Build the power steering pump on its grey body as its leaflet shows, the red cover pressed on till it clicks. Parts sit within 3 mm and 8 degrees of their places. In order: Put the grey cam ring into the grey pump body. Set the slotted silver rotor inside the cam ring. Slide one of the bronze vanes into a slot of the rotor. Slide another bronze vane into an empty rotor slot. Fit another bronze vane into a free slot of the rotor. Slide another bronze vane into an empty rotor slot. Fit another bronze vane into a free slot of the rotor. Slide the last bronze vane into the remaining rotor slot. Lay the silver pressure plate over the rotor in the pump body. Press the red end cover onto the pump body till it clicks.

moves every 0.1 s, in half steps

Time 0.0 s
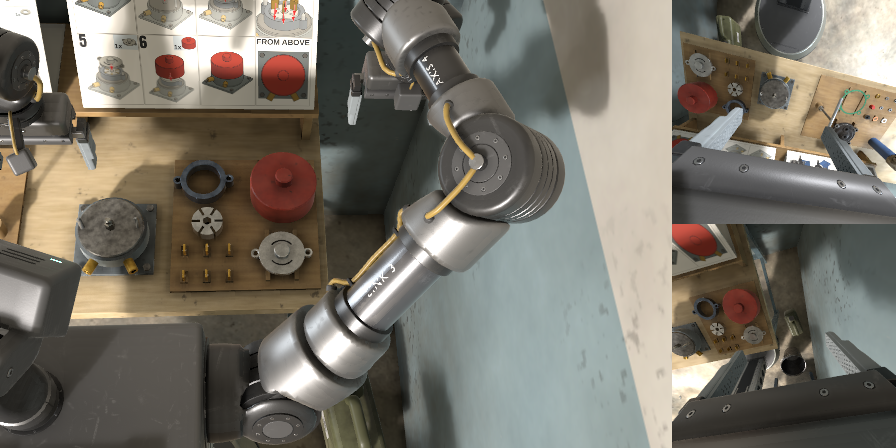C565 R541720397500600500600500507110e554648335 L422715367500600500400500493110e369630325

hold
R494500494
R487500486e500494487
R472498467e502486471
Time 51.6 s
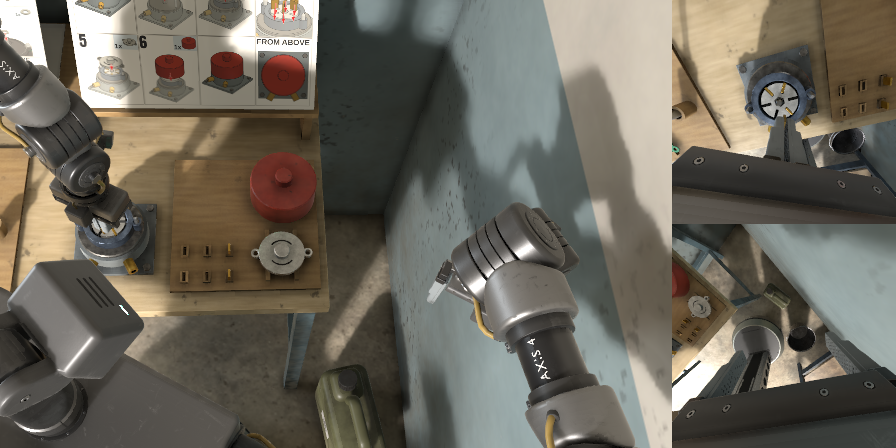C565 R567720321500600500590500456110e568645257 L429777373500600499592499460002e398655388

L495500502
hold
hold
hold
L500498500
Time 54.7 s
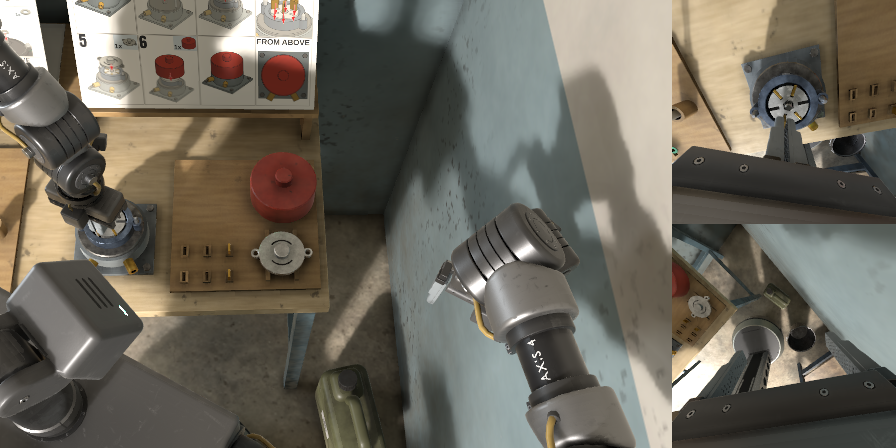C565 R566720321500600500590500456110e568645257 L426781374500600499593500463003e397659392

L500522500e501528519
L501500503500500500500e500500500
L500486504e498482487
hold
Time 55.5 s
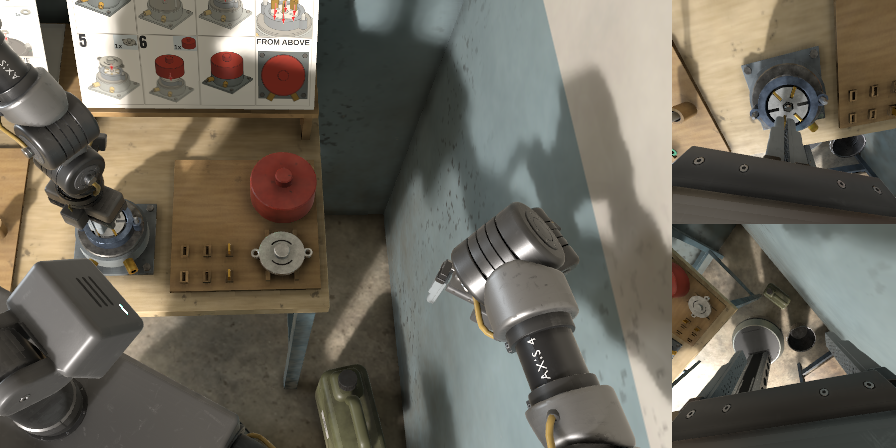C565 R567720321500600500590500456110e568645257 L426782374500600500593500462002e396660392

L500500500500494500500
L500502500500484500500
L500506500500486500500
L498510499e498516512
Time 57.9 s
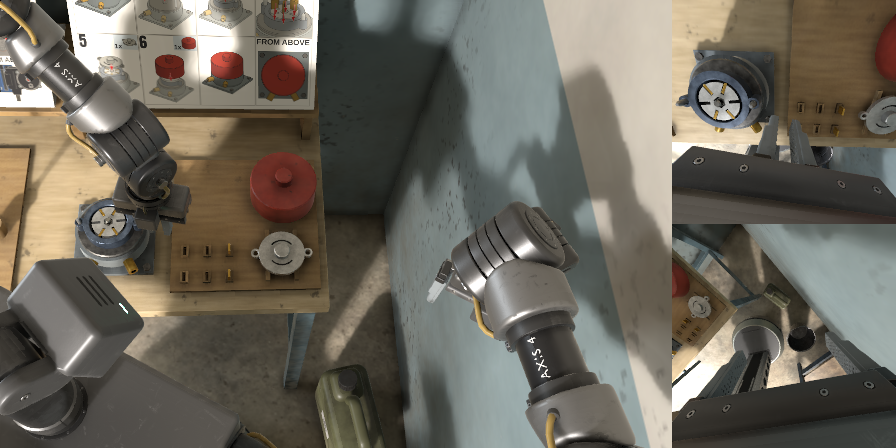C565 R567720321500600500590500456110e568645257 L454782375499600499599501489016e412672396

L600544499501480498500
L598544500501480498500
L590540501500482500500e579540479
L565530501502486501500
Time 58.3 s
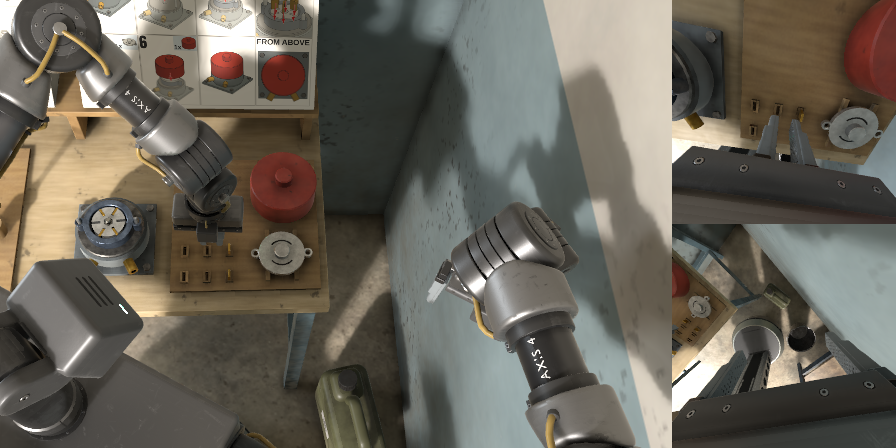C565 R567720321500600500590500456110e568645257 L475791375499600499600501503016e431681393

L540518501503492499500
hold
L502502501
hold
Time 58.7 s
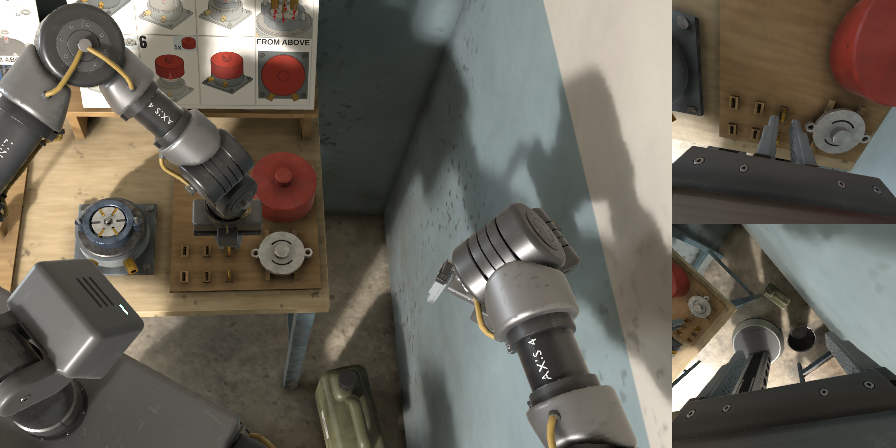C565 R566720321500600500590500456110e568645257 L480793375500600500600500507016e435684392

hold
L500504500
L499510502498500499500
L499518502
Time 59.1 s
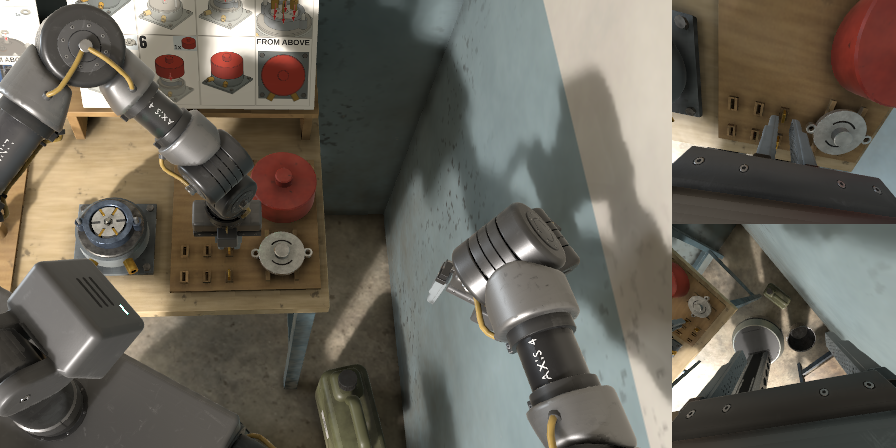C565 R567720321500600500590500456110e568645257 L480794375500600500600500507016e435685392

L499522502
L499518502
L500512500
L500506500
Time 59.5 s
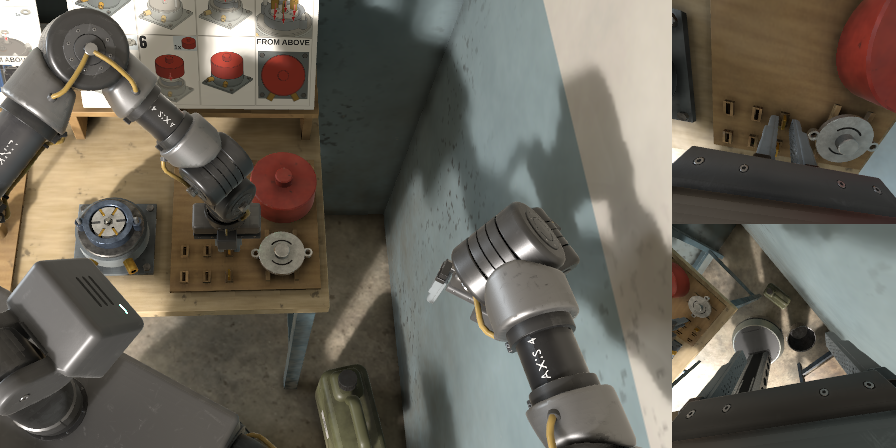C565 R567720321500600500590500456110e568645257 L480798375500600499600500507016e436688393

hold
hold
L498500499501500498483
hold
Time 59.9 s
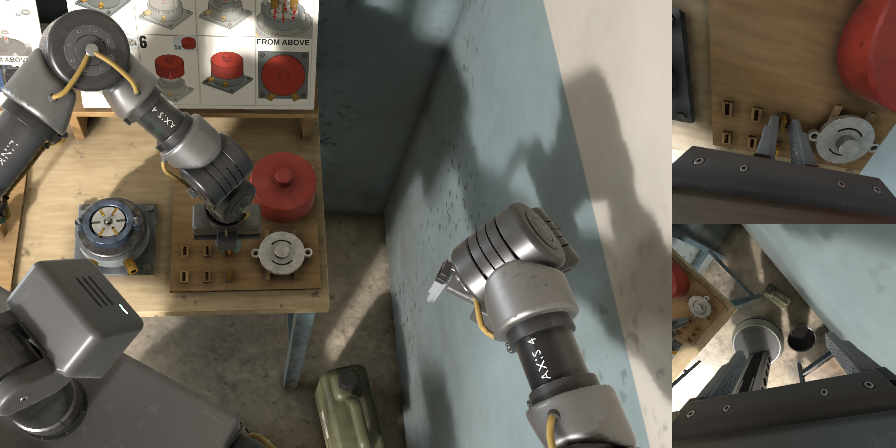C565 R567720321500600500590500456110e568645257 L480798375500600500600500507016e436688393

hold
hold
L499498502
L499490502
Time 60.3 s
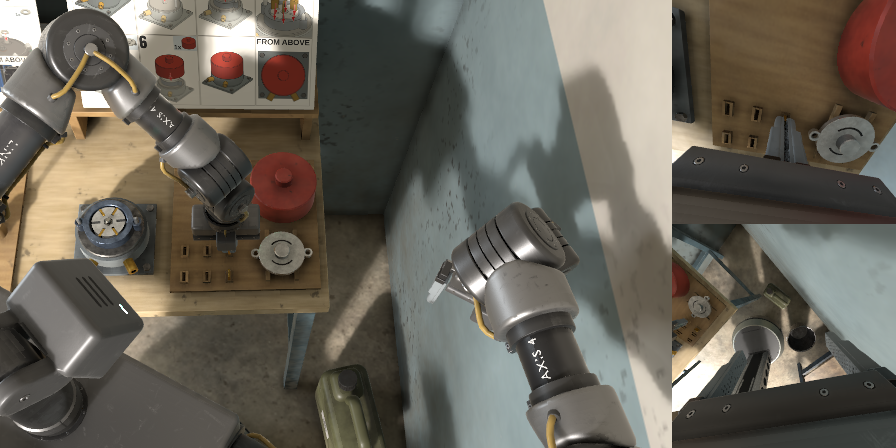C565 R567720321500600500590500456110e568645257 L480798375501600500600499507002e435688393

L500482500
L497468501500502500500
L493458501499506502500
L484458500499514502500
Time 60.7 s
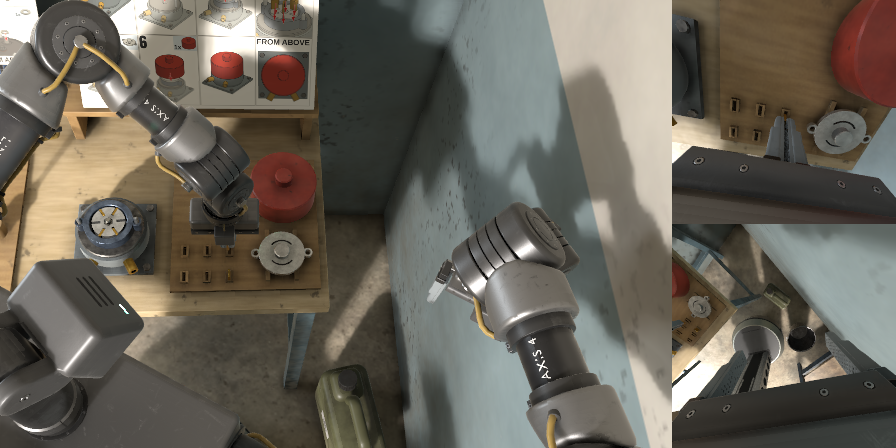C565 R567720321500600500590500456110e568645257 L479793375501600500600499506002e433683393

L474466502500524500500
L464476504500532500500e470466500
L460480503500538500500
L460482503500540500500
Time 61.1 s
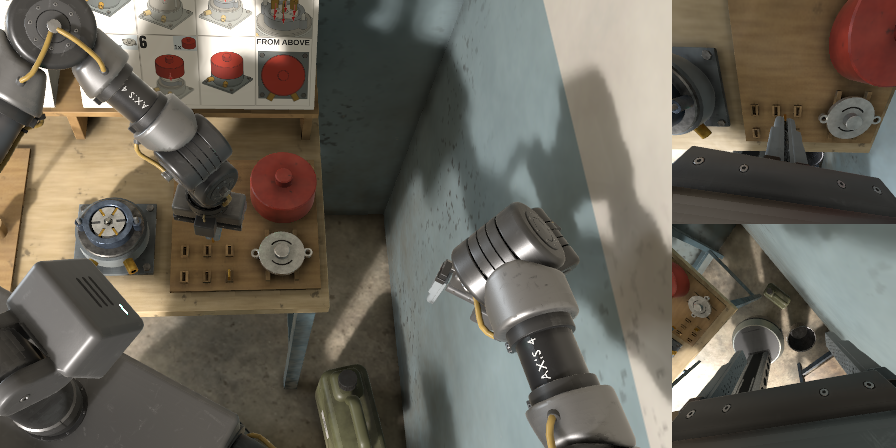C565 R567720321500600500590500456110e568645257 L472786376500600500599500483002e427676393

L460482503500538500500
L460482503500538500500
L459480505500538500500
L457482504499538502500
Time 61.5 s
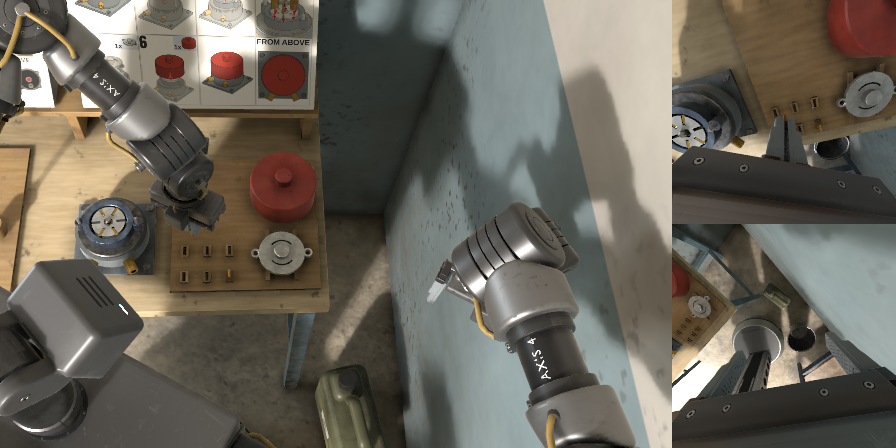C565 R567720321500600500590500456110e568645257 L464782377501600500590499456002e419672394

L457482504499538502500
L460482503500538500500e464476499
L460482503500538500500e462478500
L460482503500538500500e453496511
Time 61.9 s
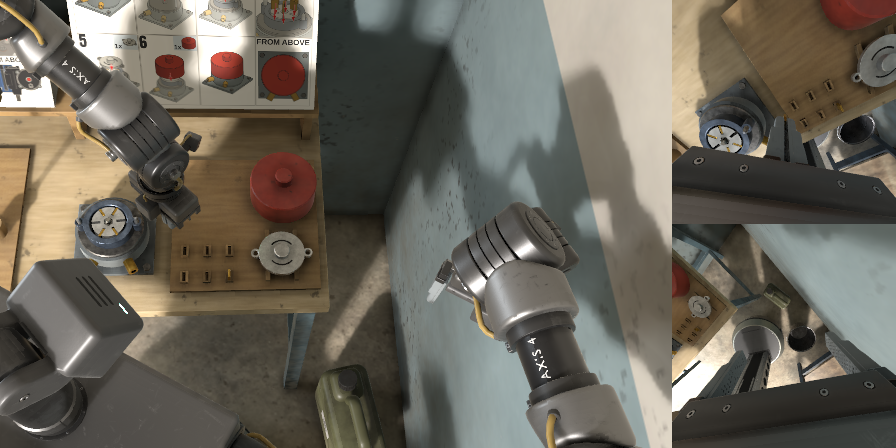C565 R567720321500600500590500456110e568645257 L455778377500600499574499432002e411667394

L459482505500538500500e447504515
L459482505500538500500
L459484505499538502500
L458488502499538502500
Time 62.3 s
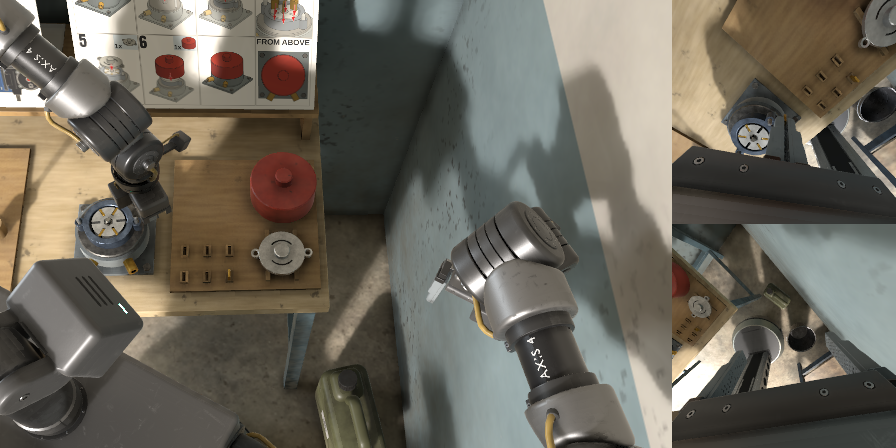C565 R566720321500600500590500456110e568645257 L447775378500600499554499416002e400667396

L456494502500538500500
L457500504500538500500
L459506505500538500500
L466516504500534500500e467530519
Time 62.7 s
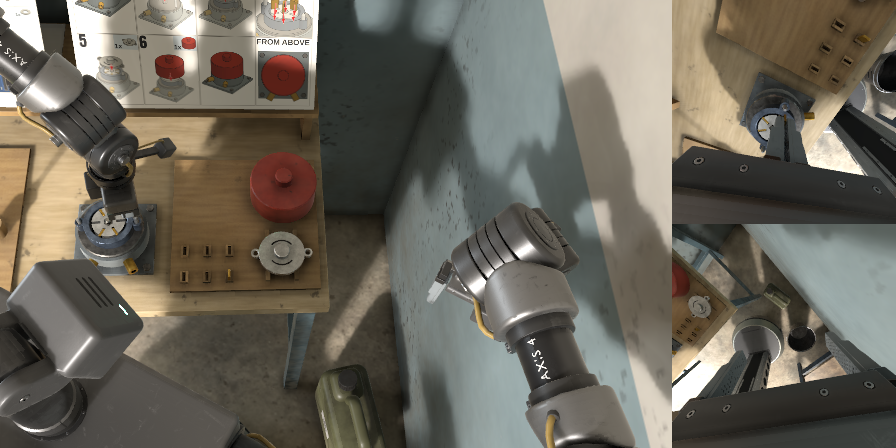C565 R566720321500600500590500456110e568645257 L437774379500600499525499403002e391667397

L476524503500530500500e480538521
L488524501500522500500e497530514
L496520500502512501500
hold
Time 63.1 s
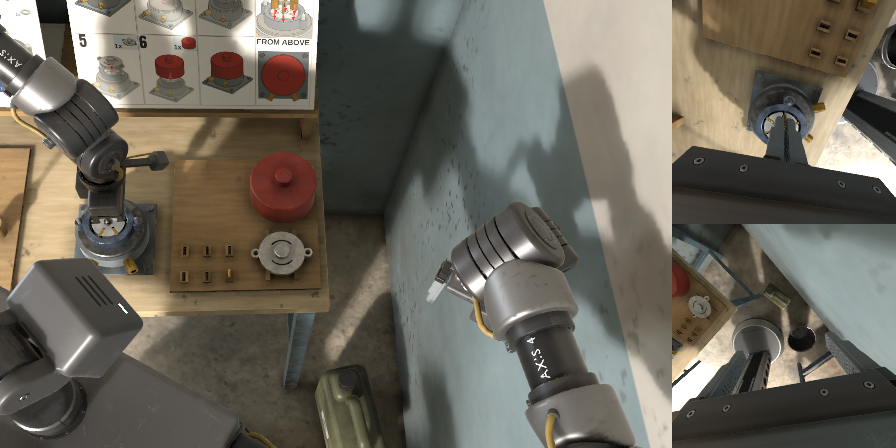C565 R566720321500600500590500456110e568645257 L434779379500600500509500400002e389673401

L500502500500502500500
L500500500
hold
L500500500500498500500
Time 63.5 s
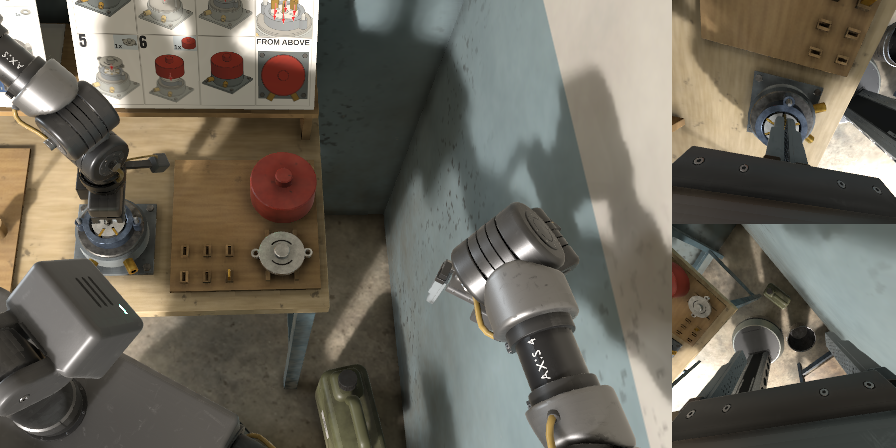C565 R566720321500600500590500456110e568645257 L434780379500600500508500400002e389674401

L502502501500492500500
L502504501500488500500
L502506501500490500500
L500506500
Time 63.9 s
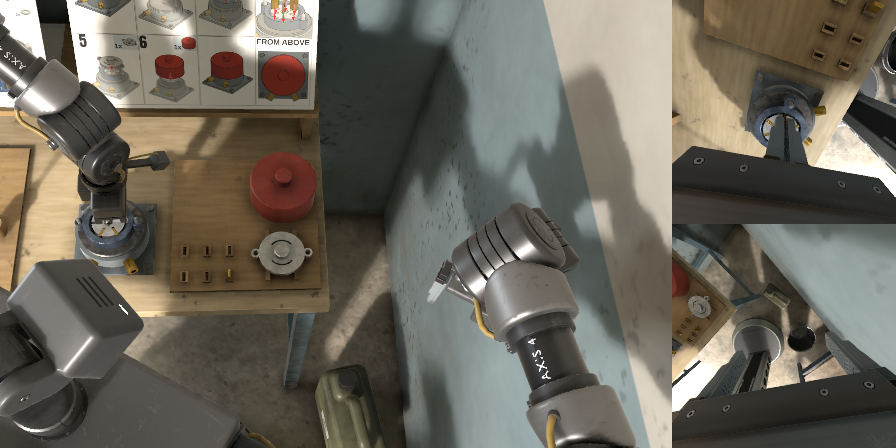C565 R567720321500600500590500456110e568645257 L434780380500600500514500401002e390674401

hold
L500504500
L500504500
L500504500
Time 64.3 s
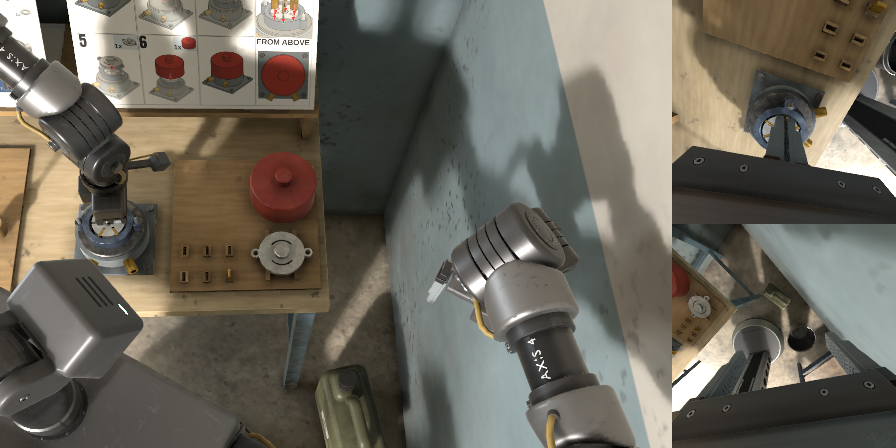C565 R566720321500600500590500456110e568645257 L434781380500600500515500401002e390675402

L500506500
L500510500
L500512500
L500510500
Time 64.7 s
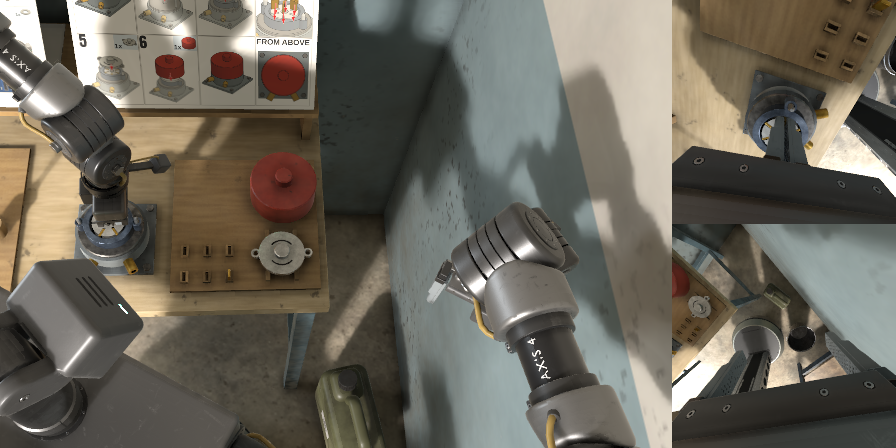C565 R566720321500600500590500456110e568645257 L434783380500600500515500401002e391677403

L500508500
L500506500500500500511
hold
hold
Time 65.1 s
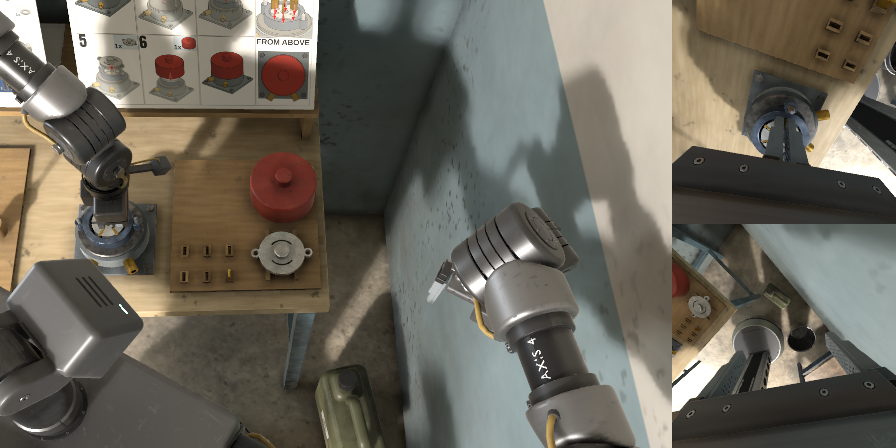C565 R566720321500600500590500456110e568645257 L434785380499600500515500401011e391678403

hold
hold
hold
L500494500
L500486500500498500500
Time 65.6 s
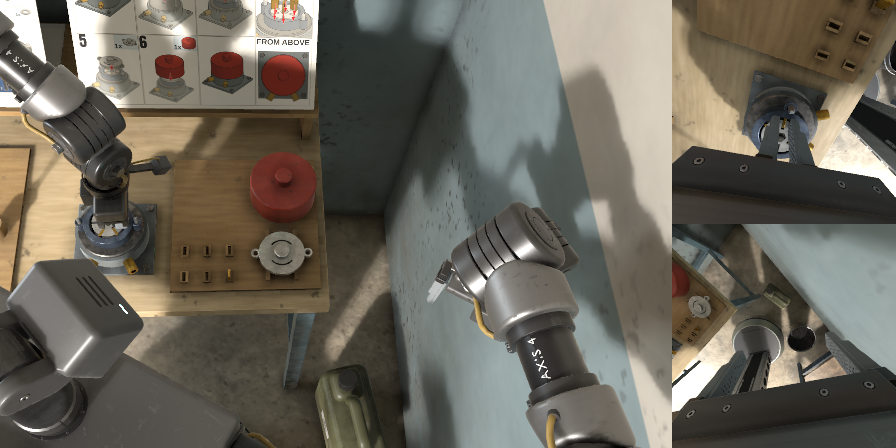C565 R567720321500600500590500456110e568645257 L434784380499600499515500401013e391678403

L504476497500494500500
L509470496500486500503
L521476491500476500500
L532484487500468500500
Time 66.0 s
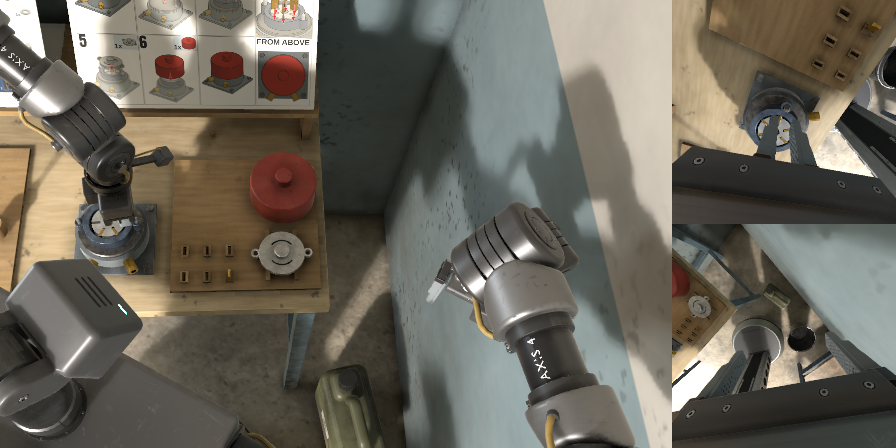C565 R566720321500600500590500456110e568645257 L437779378500600500528500404016e392673401

L540494485500464500500
L544500485500464500500e551492489
L545504483500462500500
L543506482500462500500
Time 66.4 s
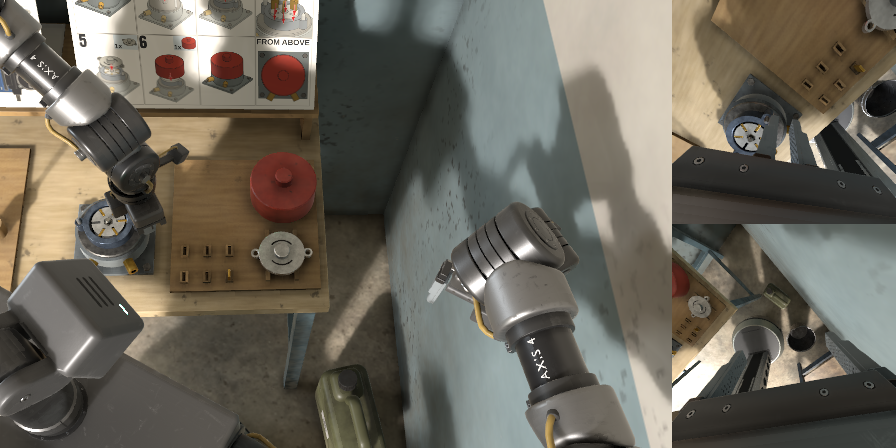C565 R567720321500600500590500456110e568645257 L447779375500600500553500415016e402672399

L542512484500462500500
L542516484500462500500
L542518484500462500500
L542518484500462500500
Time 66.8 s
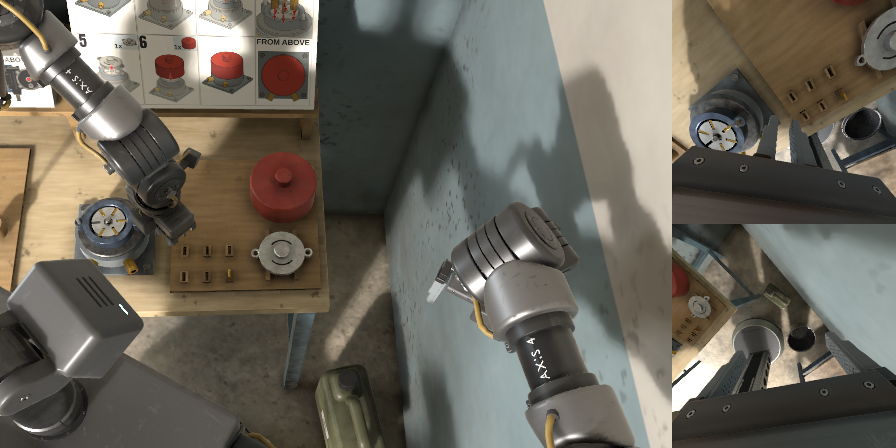C565 R567720321500600500590500456110e568645257 L456782372499600499575500434016e413675398

L542518484501462498500
L542518484501462498500
L540518485500462500500e548514487
L541518483500460500500
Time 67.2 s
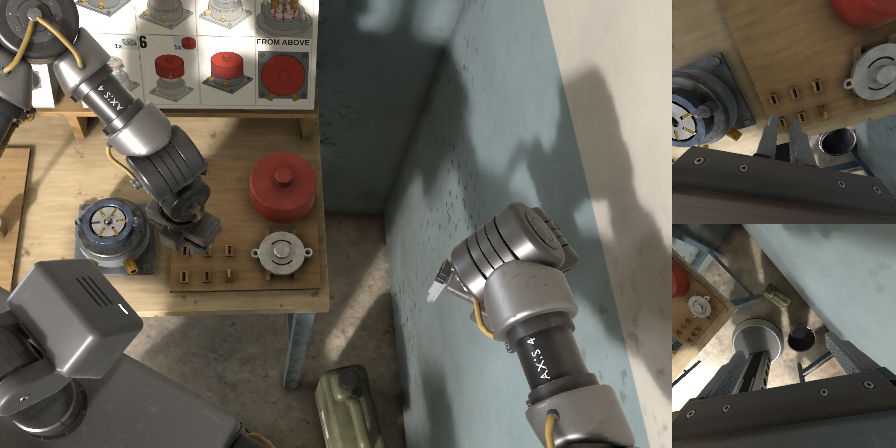C565 R566720321500600500590500456110e568645257 L464786368499600500591500457016e423679396

L542518484501462498500
L542518484501462498500
L542518484500462500500
L540518485500462500500
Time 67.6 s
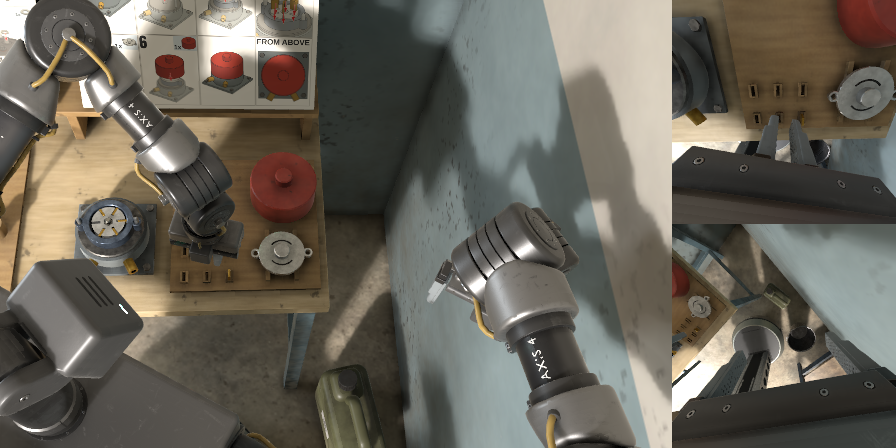C565 R566720321500600500590500456110e568645257 L474790365500600500599500485016e432683394

L538518484500464500500
L534514487500468500500
L525510491501478498500
L516506495501486498500
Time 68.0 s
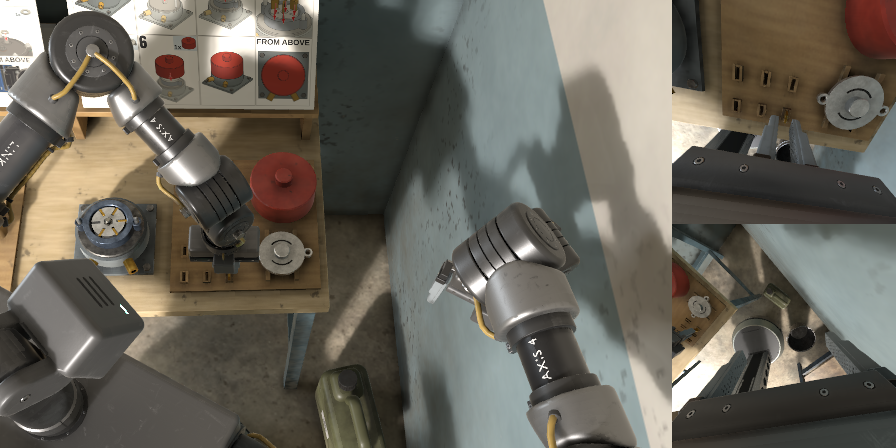C565 R567720321500600500590500456110e568645257 L480793363500600500600500505016e438688391

hold
L501500498500498500500
hold
L500500500
L500502500
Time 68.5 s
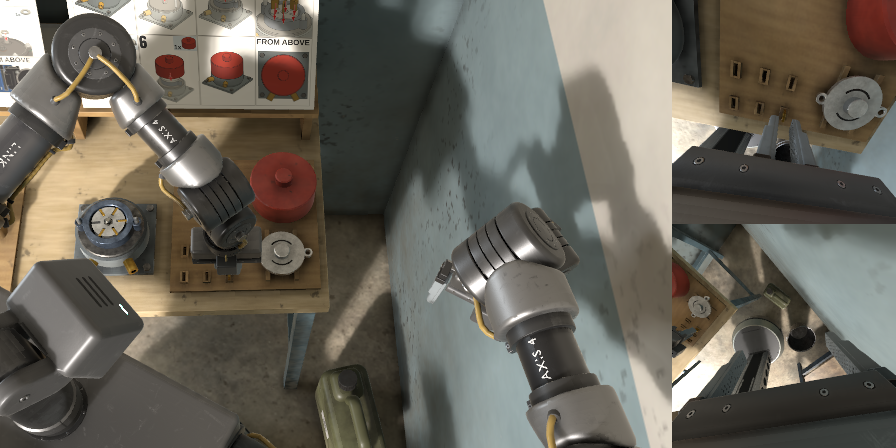C565 R567720321500600500590500456110e568645257 L481793362500600500600500507016e439688391

L499506502
L499510502
L500518500
L498522499
